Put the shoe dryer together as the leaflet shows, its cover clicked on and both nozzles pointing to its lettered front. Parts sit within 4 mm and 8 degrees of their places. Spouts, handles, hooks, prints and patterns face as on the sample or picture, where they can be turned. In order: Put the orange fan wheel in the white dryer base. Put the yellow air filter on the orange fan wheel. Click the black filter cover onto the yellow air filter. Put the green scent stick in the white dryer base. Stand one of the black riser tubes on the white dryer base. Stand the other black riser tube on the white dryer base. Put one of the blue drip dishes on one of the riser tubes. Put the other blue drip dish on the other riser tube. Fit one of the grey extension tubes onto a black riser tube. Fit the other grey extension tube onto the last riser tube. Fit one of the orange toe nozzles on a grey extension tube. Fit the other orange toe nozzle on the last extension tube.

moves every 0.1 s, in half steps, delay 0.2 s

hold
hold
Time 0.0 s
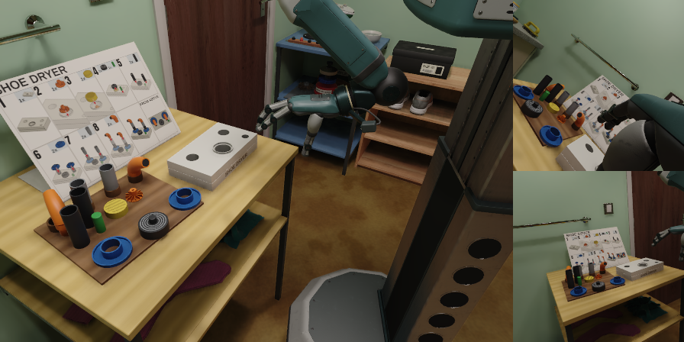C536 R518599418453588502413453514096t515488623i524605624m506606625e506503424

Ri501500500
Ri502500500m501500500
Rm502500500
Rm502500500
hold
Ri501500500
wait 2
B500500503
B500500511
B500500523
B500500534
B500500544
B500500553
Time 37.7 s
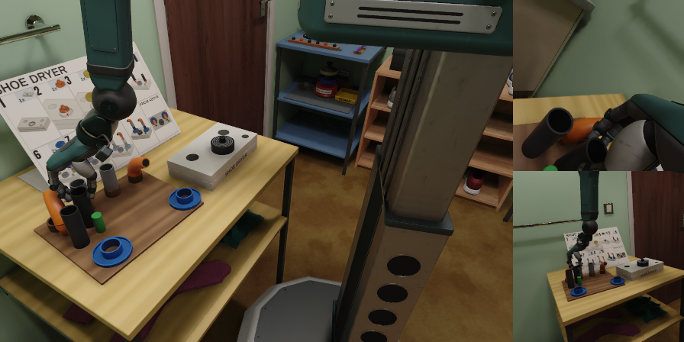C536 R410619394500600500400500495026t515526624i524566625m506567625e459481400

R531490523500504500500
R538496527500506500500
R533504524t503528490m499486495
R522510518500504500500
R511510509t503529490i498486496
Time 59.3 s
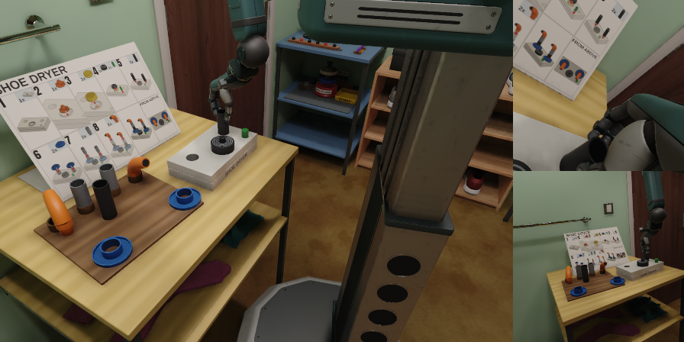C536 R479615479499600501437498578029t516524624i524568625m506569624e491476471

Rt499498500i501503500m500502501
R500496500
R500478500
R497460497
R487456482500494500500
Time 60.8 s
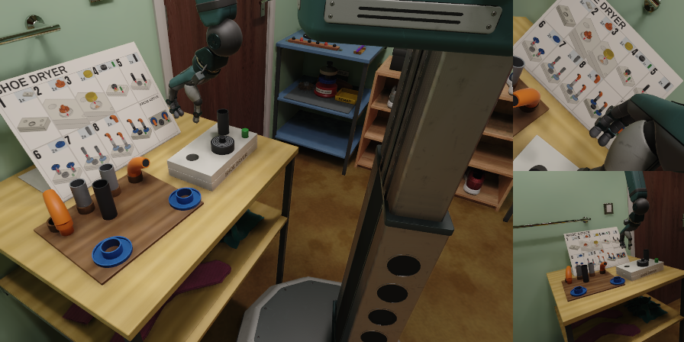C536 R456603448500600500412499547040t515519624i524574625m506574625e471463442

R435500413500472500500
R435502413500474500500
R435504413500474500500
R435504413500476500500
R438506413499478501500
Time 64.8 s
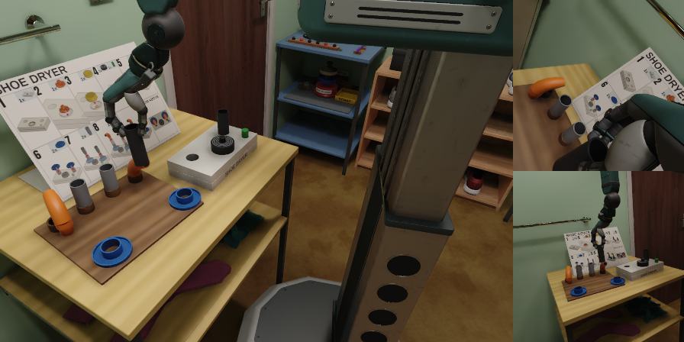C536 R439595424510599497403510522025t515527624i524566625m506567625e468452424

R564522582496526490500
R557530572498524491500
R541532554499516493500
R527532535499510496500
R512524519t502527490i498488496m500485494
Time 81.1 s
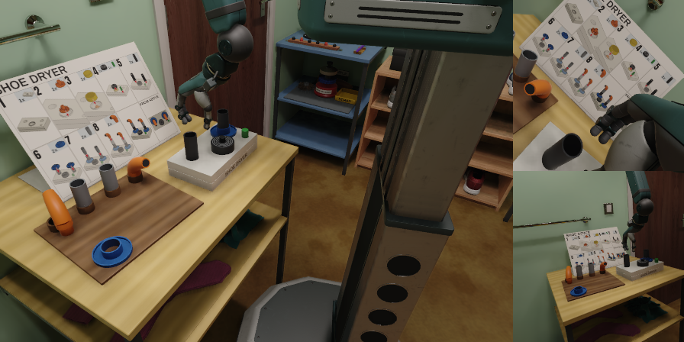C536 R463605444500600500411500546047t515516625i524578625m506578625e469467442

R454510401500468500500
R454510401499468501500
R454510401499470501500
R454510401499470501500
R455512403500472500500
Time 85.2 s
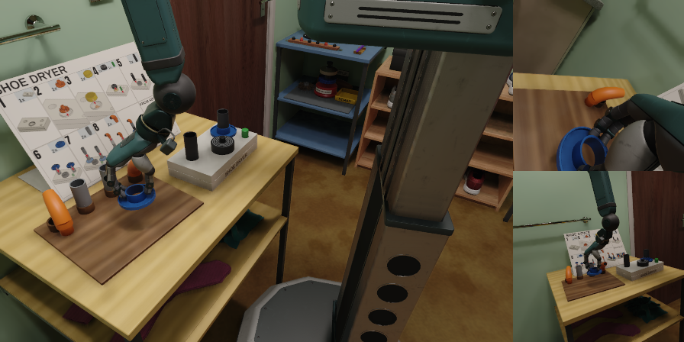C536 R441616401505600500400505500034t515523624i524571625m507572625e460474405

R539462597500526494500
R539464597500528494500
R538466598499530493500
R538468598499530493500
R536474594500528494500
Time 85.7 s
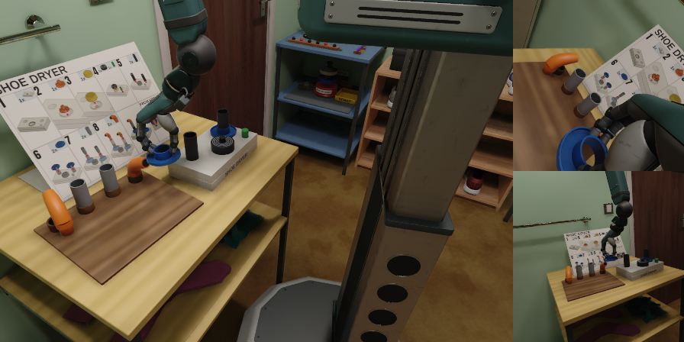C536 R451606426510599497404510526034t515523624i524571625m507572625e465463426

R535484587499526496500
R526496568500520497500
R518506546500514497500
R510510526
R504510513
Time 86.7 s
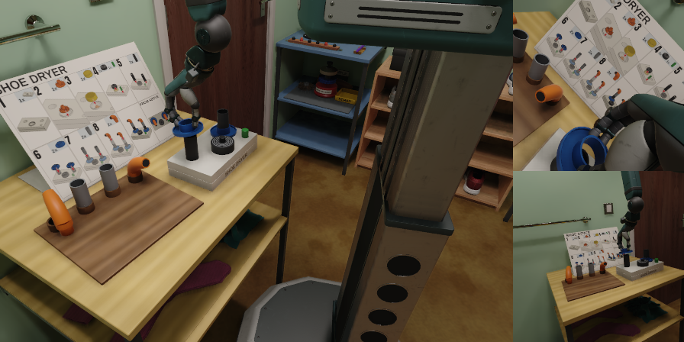C536 R460604446512599493413514547034t515523624i524571625m507572625e473460444

R500502500
R501512499
R501520499499502501500
R501516499
hold
R506502497501500501500
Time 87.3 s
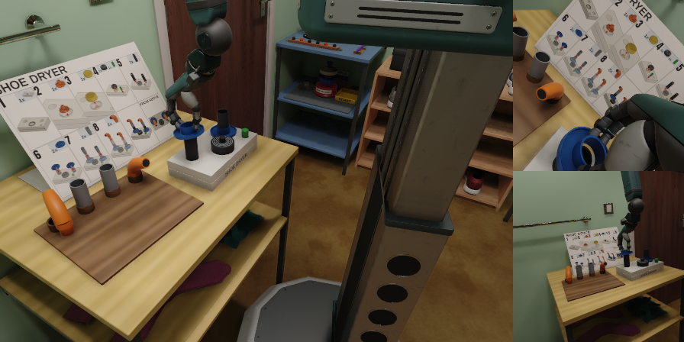C536 R460607446512599493413514548034t515523624i524571625m507572625e472463444

R507502496503500503500
R507504496504500507500
R504506496506500513500
R503512497508500515500
R504514499508500515500
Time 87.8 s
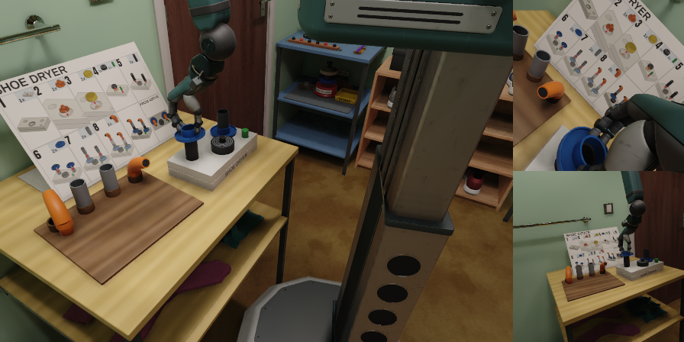C536 R461608445508600495413509548034t515523624i524571625m507572625e471467444

R503510500
hold
hold
hold
R500518500
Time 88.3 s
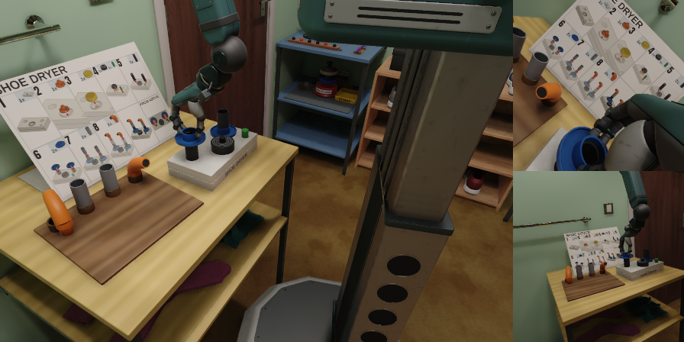C536 R461610445500600499412500548034t515523624i524571625m507572625e470472445

R500536500
R500546500
R500548500501500501500
R500542500
R500534500
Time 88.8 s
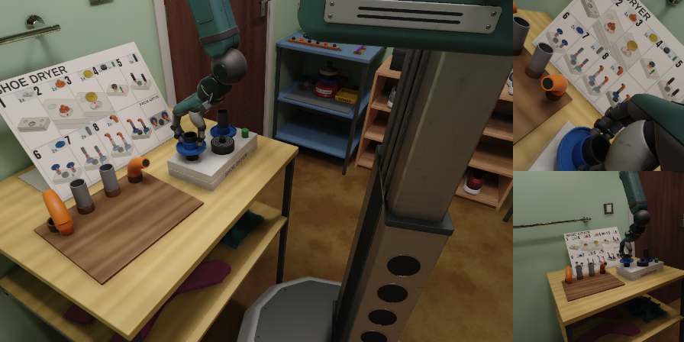C536 R461618445500600499412500548034t515523624i524571625m507572625e470478445

R500522500
R500514500
hold
hold
hold
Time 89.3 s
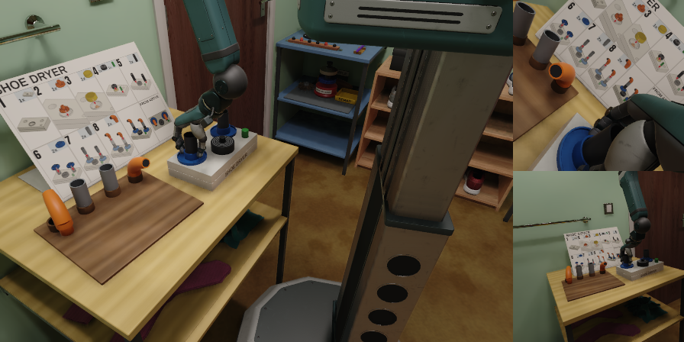C536 R461624445499600500412499548034t515523624i524571625m507572625e470487445

Rt501514497i499493499m500493499
R500500500t500505500i500498500m500498500
Rt500499500i500501500m500501500
R501500499t500497500i500503500m500503500
Rt500495500i500505500m500505500
R500500500t500494500i500506500m500506500
Rt500496500i500504500m500503500
hold
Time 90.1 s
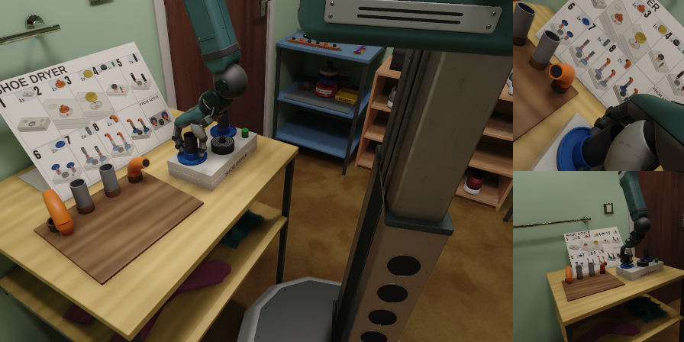C536 R461624445499600500412500548042t515518624i524575625m507576625e469486445

R500496500
R500476500
R500454500
R500436500
R499428499t500504500i499496500m500496500
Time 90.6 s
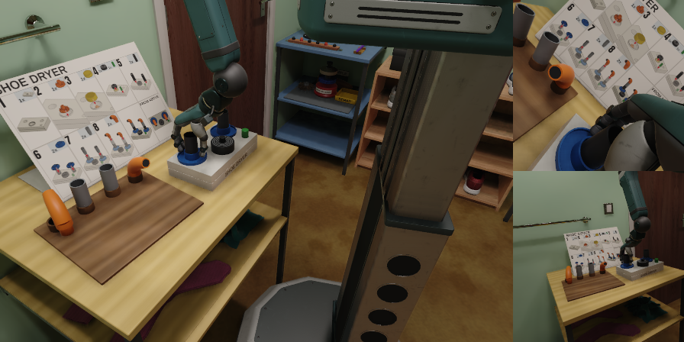C536 R461621445499600500412499548048t515516624i524578625m507578625e470481445

R485440492500496500500t501506500i499497500m500498500
R470460484500492500500t500503500i500497500m500497500
R448480472499486499500t501506499i500497499m500497499
R427492461499480499500t500499500i500499500m499500500
R412500453500478500500m500500501
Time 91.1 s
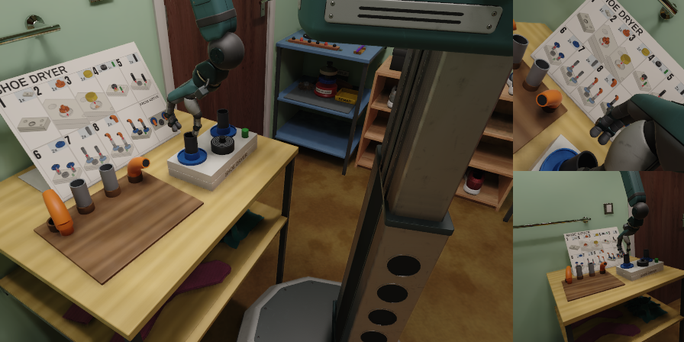C536 R458607444499600500411499545041t515520624i524575625m507576625e470468442

R406504450500478500500m500500501
R405508449500480500500
R406510450500482500500
R410514452500484500500
R415516453500486500500
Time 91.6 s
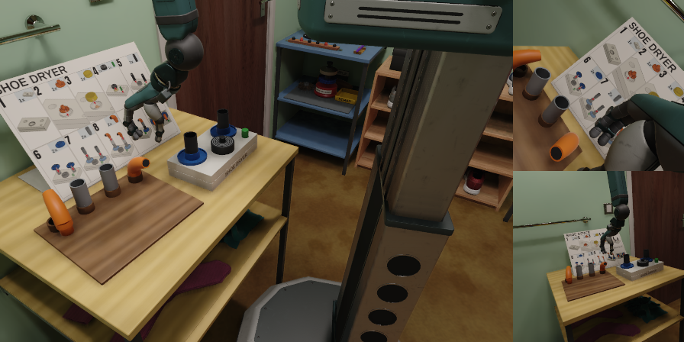C536 R433607431500600500403500526040t515519624i524574625m507574626e464467425

R433518461501488501500
R453520472500492503500
R474518483
R488514492500498500500
R497508497
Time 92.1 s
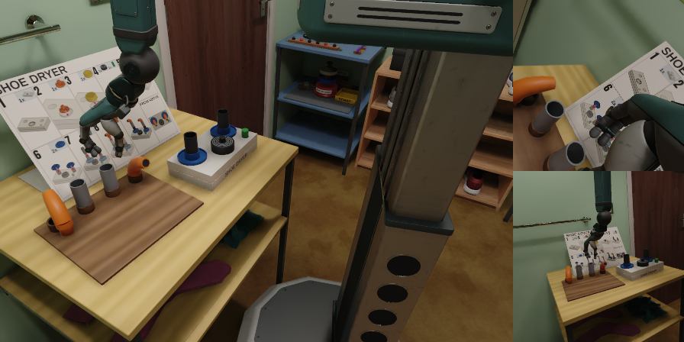C536 R416612422500600500401500516040t515519624i524574625m507574626e461473418

hold
hold
R500518500
R500536500
R500542500
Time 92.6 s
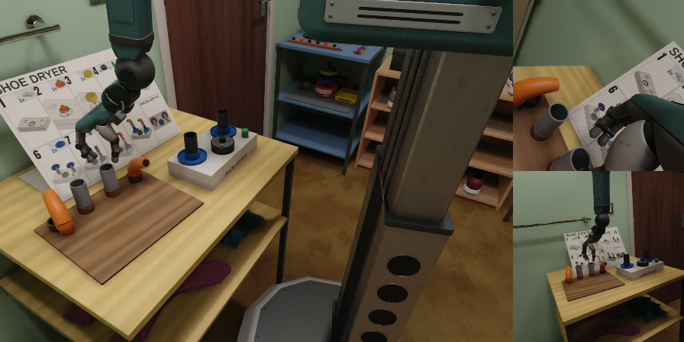C536 R414614421500600500401500515040t515519624i524574625m507574626e461475418

R500536500t500505500i500495500m500494500
R500524500
R500512500t500505500i500495500m500494500
Rt500504500i500495500m500494500
Rt500499500i500495500m500499500
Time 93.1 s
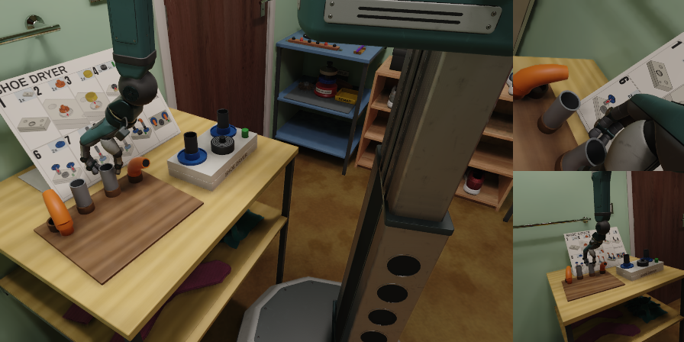C536 R414623421501600500401500515033t515522624i524571625m507570626e460484418

Ri500495500
Rt500506499i500498499m500496498
Rt502519496i499494498m499490497
Rt502521495i499493498m499490497
R500496500t502522494i499491497m499489496
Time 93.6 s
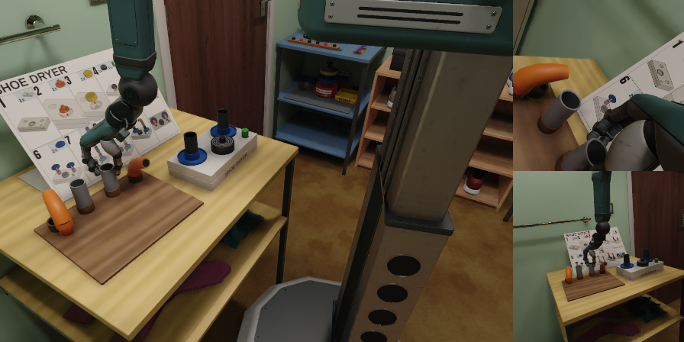C536 R414623421500600500401500515029t515522624i524566626m507567625e460484418

R500490500t502522493i499489497m500488495
R500482500t501522493
R500476500i498490497
R501462501
R503448503
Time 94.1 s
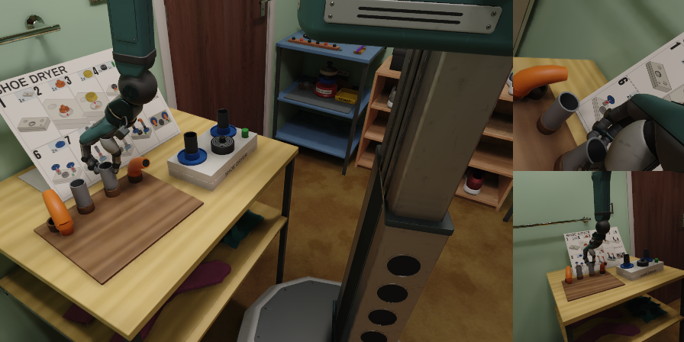C536 R414621421500600500401500515025t516525624i524566625m506566625e460482418

R515432513500504500500
R531424528500508500500
R549430545500512500500t501523493i498489497
R564442558500516500500t502526491i498487496m499486494
R573456566500520500500t502529489i498486495m499485493
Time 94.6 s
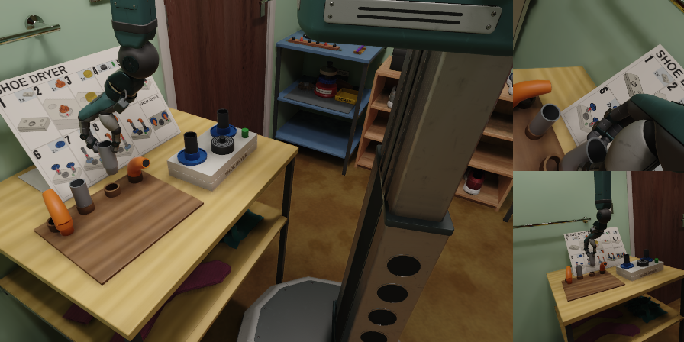C536 R417606424500600500402500517026t516525624i524566625m506566625e462467420

R577466570499522499500t502531488i498485495m499484493
R579474572499522499500t502530489
R580478573500524500500
R581480575500526500500
R581482578501526499500
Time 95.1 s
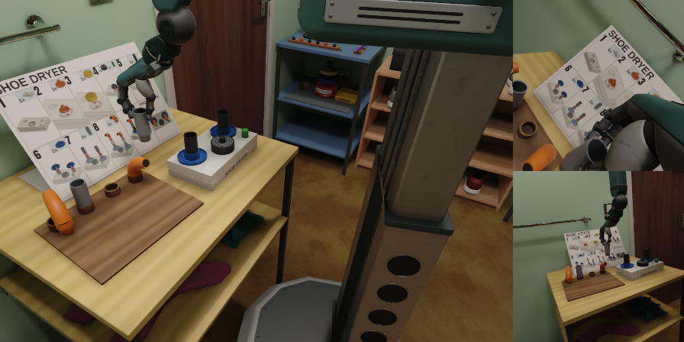C536 R437594440500600499406500535025t516526624i524566625m505566625e470454432

R580484576501526499500
R583486576500528500500
R583486576500530500500
R581488575500530500500
R579496572500528497500
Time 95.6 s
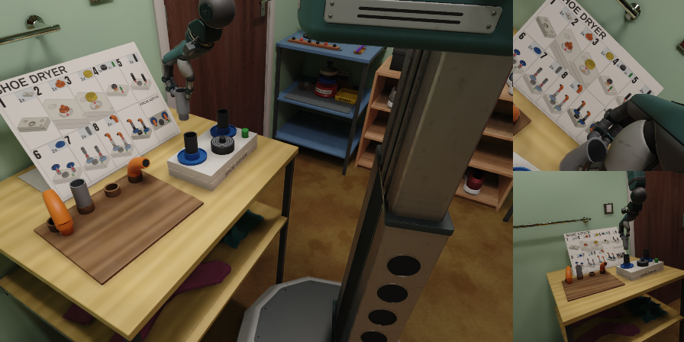C536 R460589462499600500420500560025t516526624i524566625m505566625e483448452

R572504564500526497500
R556510549500520500500
R538516533500514500500t501530489m501484494
R522516518t500528491i498486496m501486495
R509512510501502499500t499521494i499490497m501489496
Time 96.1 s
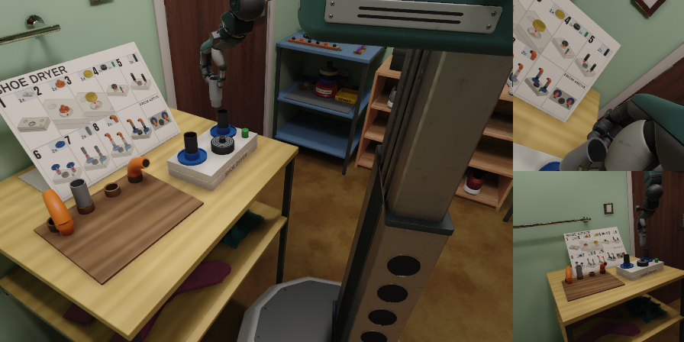C536 R477589477499600499435500576025t516526624i524566625m505566625e494450465

R504506504
Rt502522493
hold
R500500500
R500502500
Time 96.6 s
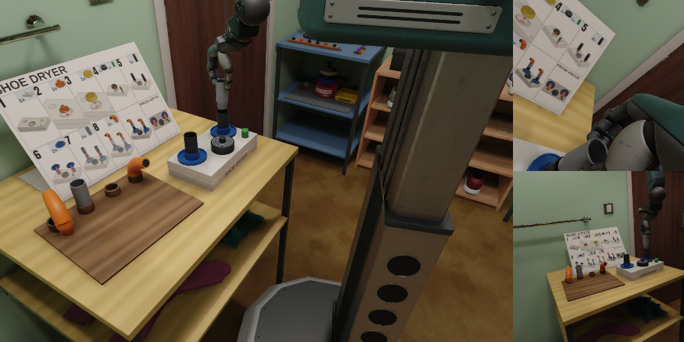C536 R479592479500600500437500578026t513525624i524565625m507567626e495451466

R499508501501498499500
R497514500504494499500
R499514499
R500514500501498499500
R499512501t504522493m499488495
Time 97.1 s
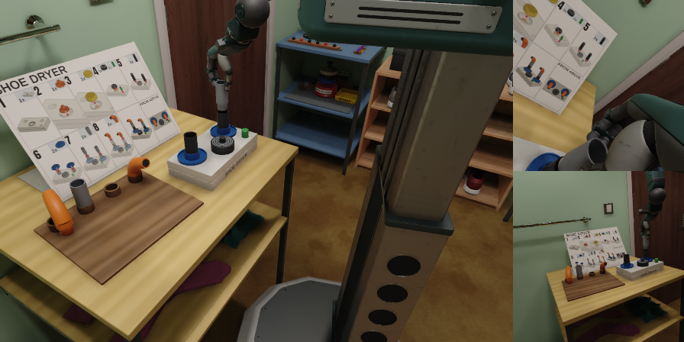C536 R479594479501600502435499576025t513525624i524565625m507567626e494454467

R500512500
R500514500
R500518500
R500522500t502524493i498489497m499488495
R500522500t503527491i498488496m499486494
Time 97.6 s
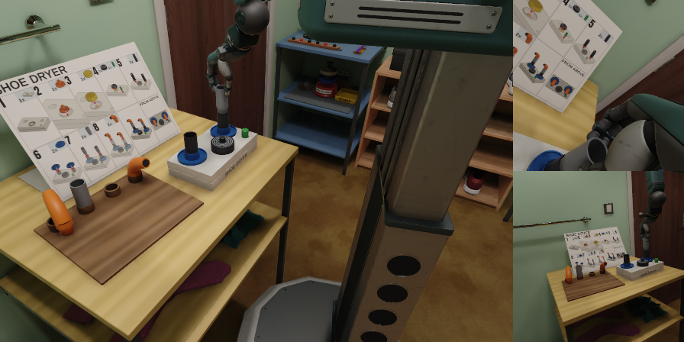C536 R479597479501600502435499576025t515525624i524565625m507566625e493458468

R500520500t503530490i497486496m499485494
R500520500t503531488i497485495m499484493
R500520500
R500520500t503531489m500485494
R500520500
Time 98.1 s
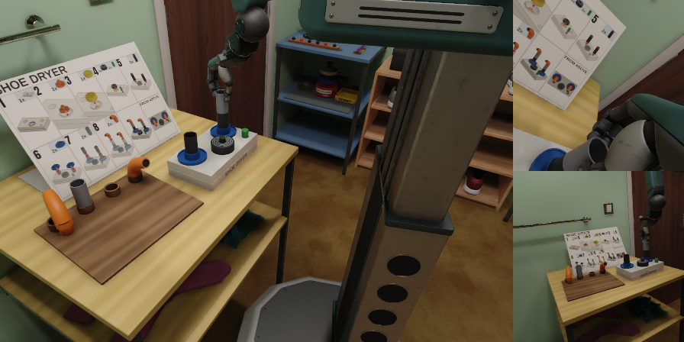C536 R479600479501600502435499576025t515525624i523565625m506566625e492461468

hold
hold
R501514499t502517496i499493498m500492498
R501508499t500501500i500499500m500499500
R500502500t500498500i500502500m500502500
R501498499t500496500i500504500m500504500
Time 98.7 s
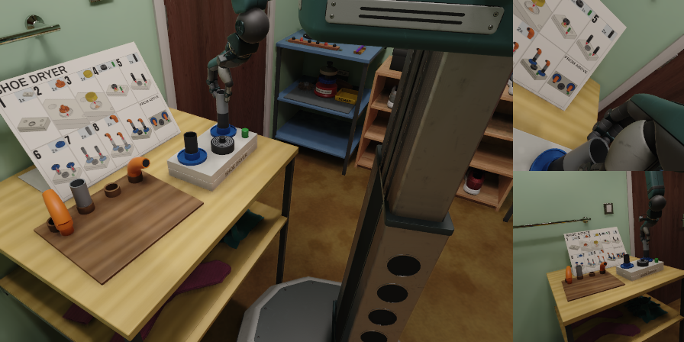C536 R479601479501600502435499576025t515525624i523565625m506565624e492461468

R501498499t500495500i500507500m500507500
Ri500508500m500508500
R500498500t500498500m500505500
Ri500502501m500502501
R500496500
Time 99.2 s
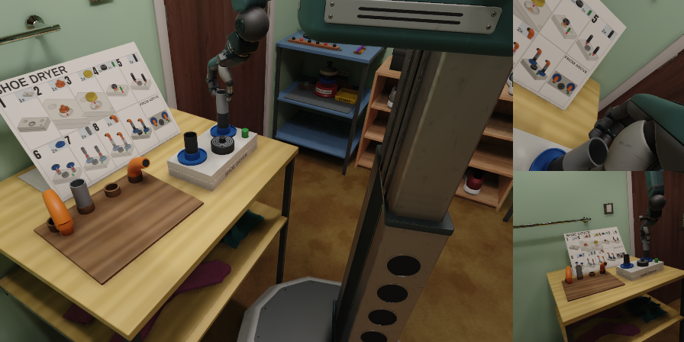C536 R479600479501600502435499576038t515519624i523572625m506572624e493460468

R499478499t501501500
R496460496500498500500
R481460482500494500500
R465472464499488501500
R443488446499480501500
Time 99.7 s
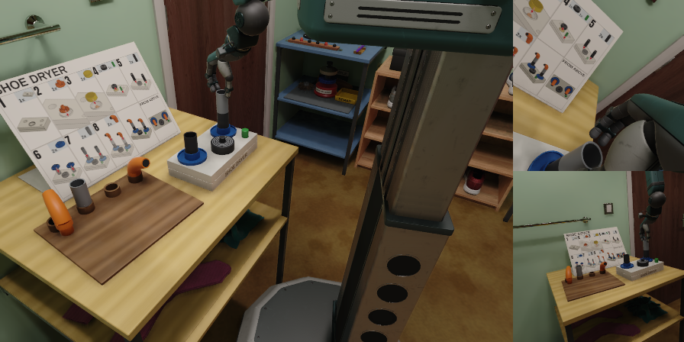C536 R478594479501600502434499575040t515519624i523574626m506574625e493453465

R430500431499476501500
R422506425499474501500
R420510421499472501500
R419514420497472503500
R419516420496474501500
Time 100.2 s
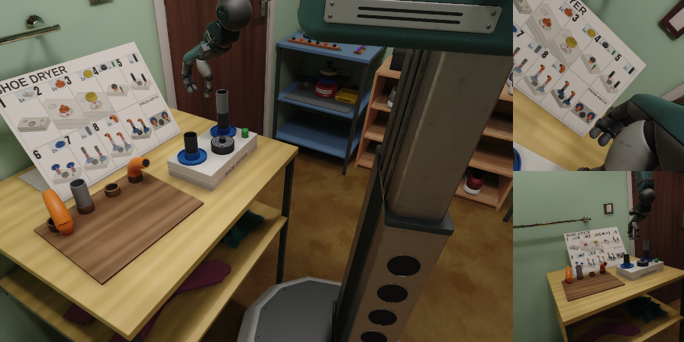C536 R462593463500600501420499560040t515519624i523574626m506574625e480453451

R419518420496476501500
R419518420497476503500
R419520420497478503500
R420520421497478503500
R422520420497480500500
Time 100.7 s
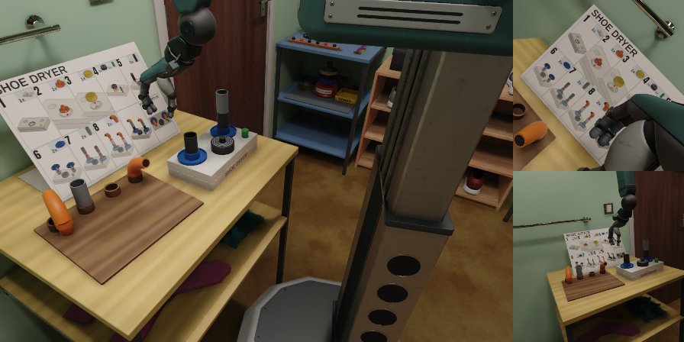C536 R442597444499600498409500541040t515519624i523574626m506574625e470456436

R422520420497480500500
R422522420497482503500
R423524421497484503500
R424528425497486500500
R430532431497486500500
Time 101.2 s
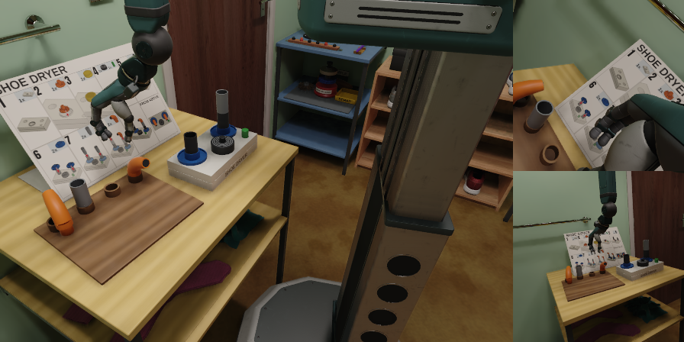C536 R421603423499600496403500523040t515519624i523574626m506574625e463463420

R445534442499490501500
R461532457499494501500
R479524476499496501500
R492516491
R499510499
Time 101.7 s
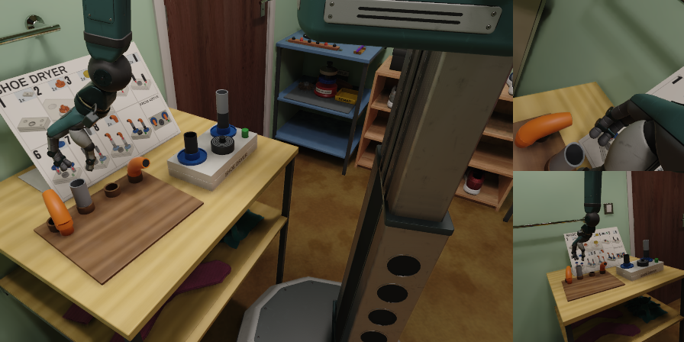C536 R404612406500600494401501512040t515519624i523574626m506574625e460476408

hold
hold
R500498500
hold
hold
R500518500
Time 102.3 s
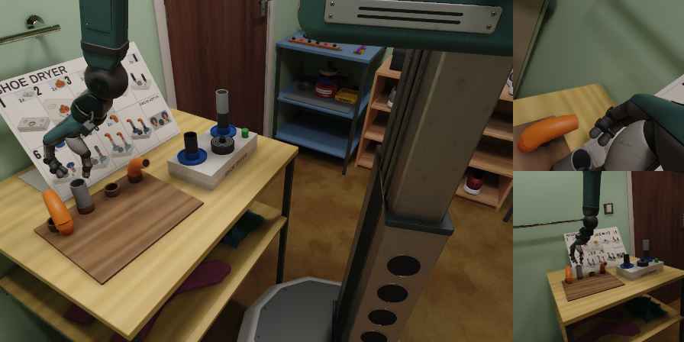C536 R404613405499600494401500512040t515519624i523574626m506574625e460477408

R500538500
R500544500
R499536501t500504501i500494500m500495500
R501524501
R501512501t500504500i500494500m500495500
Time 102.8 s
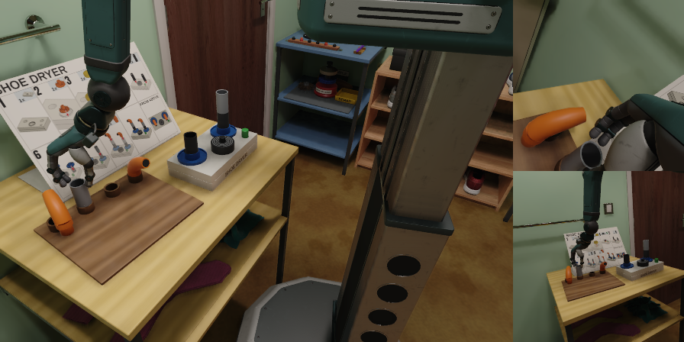C536 R403621405500600494401500512039t515520624i523574626m506574625e459483408

Rt500506500i500494500m500495500
Rt500506500i500494500m500495500
Rt499500500i500499500m500495500
Rt500508498i500495499m500497499
Rt502521494i499490497m500492497
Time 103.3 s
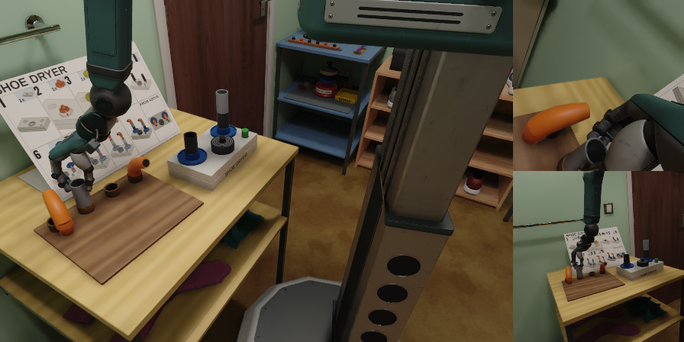C536 R403623406499600494401500512028t515524625i524566626m506567626e459487408

Rt503532489i498484495m500487494
R500496500t503533487i497483494m499485493
R500490500t503533487i497481493m499484493
R500482500
R500476500
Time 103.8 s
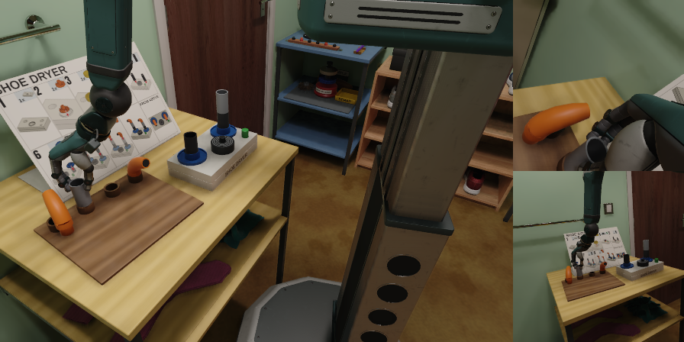C536 R403622406499600494401500512025t515526624i524566626m506566625e459486408

R500464500
R506456503
R518450514500504500500
R537450526500506500500
R555452540500508500500
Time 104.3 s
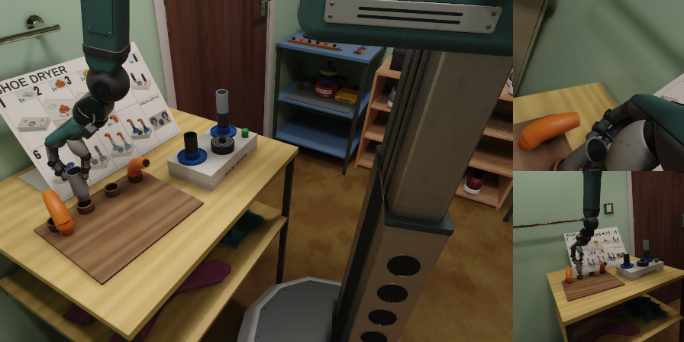C536 R405612407499600494401500513025t515526624i524565626m506566625e460476409

R568458549500512500500
R575462553500514500500
R578464553500514500500
R579466555500516497500
R579468558500516497500
